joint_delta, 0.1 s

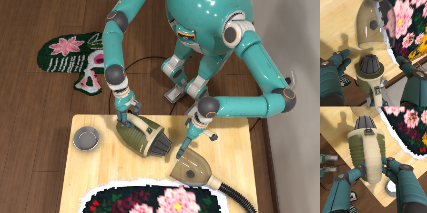R joints 118 12 -49 45 77 -86 44, 608 173 178, 9 37 -92, 97 18 17, 16, tips 0 -16 144, 12 18 146, -12 16 146. L joints 57 90 -12 110 84 -88 -131, 527 390 170, 35 -1 -94, 91 23 33, 106, tips 0 62 145, 12 -61 146, -12 -62 146. Torso joints 370. Camera 878 610 1354, -30 -31 -90, -72 70 0

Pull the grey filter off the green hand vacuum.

R502502501502501497502485t500523489i500478491m500482492 L578439443526461457560501t500500500i500500500m500499500
